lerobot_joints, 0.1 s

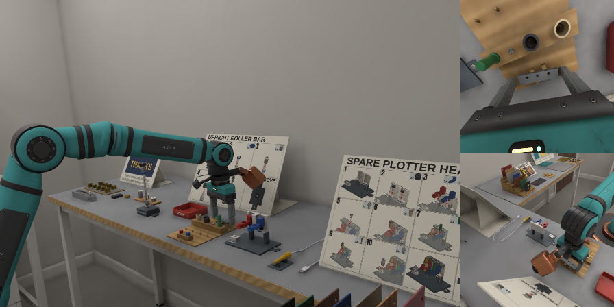R joints -5 21 85 0 74 -3, 857 72 25, 0 0 -100, -14 99 0, 90. Camera 286 -1141 491, 45 88 -18, 88 -46 -8
{"j1.pos": -5.2, "j2.pos": 21.1, "j3.pos": 84.7, "j4.pos": -0.2, "j5.pos": 74.1, "j6.pos": -2.8, "grip.pos": 82}

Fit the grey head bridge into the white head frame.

{"j1.pos": -5.2, "j2.pos": 21.1, "j3.pos": 84.7, "j4.pos": -0.2, "j5.pos": 74.1, "j6.pos": -2.9, "grip.pos": 46}
